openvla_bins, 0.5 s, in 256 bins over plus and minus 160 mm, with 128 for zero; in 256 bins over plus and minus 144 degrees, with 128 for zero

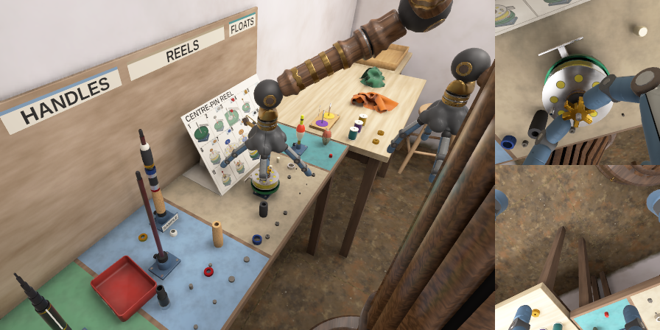R 559 -31 955, 0 78 63, -95 -20 24, 195, tips 0 -110 179, 109 0 179, 0 109 179, -109 0 179. L 59 23 1041, 0 78 63, 16 -62 77, 28, tips 0 22 162, 142 0 161, 0 -26 162, -141 0 161. Base. Camera 764, 0 -78 -63

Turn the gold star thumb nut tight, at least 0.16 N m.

128 128 128 128 128 128 255 128 128 128 128 128 128 128 128 128 128 128 128 128 128 128 128 150 146 17 128 128 128 119 128 134 128 128 129 137 128 134 128 128 128
